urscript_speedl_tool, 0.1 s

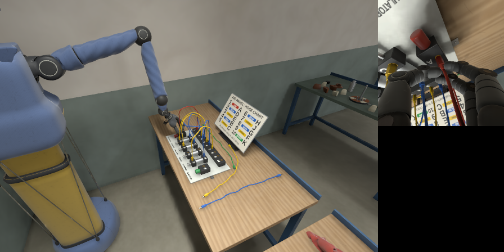R -79 922 1285, 50 83 23, 9 -32 94, 0, tips 0 -11 158, 15 15 159, -15 -1 156. Base. Camera 1847, -1 57 82, 100 2 0

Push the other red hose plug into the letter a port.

speedl(in_tool([0.000, 0.000, 0.000, 0.00, 0.00, 0.00]), a=5)
rq_move(255)
set_thumb([0.000, 0.000, 0.000])
set_index([0.000, 0.000, 0.000])
set_middle([0.000, 0.000, 0.000])
set_base([0.000, 0.000, 0.00])
